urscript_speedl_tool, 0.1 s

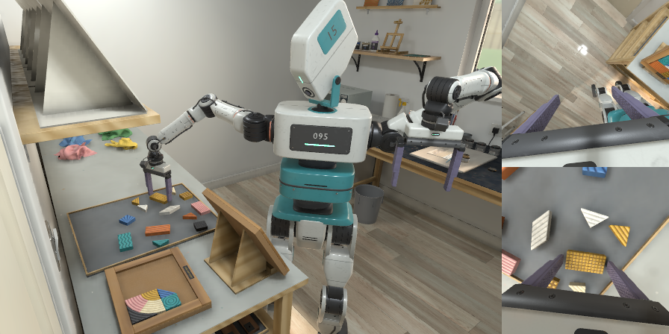R -422 775 1393, 0 100 0, -87 0 49, 107. L 475 422 837, 0 100 0, -98 0 19, 128. Base. Camera 804, 0 41 91, 100 -1 0

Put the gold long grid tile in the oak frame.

speedl(in_tool([0.000, 0.000, 0.000, 0.00, 0.00, 0.00]), a=5) # right
rq_move(88) # right
speedl(in_tool([0.000, 0.000, 0.000, 0.00, 0.00, 0.00]), a=5) # left
rq_move(0) # left
set_base([0.000, 0.000, 0.00])
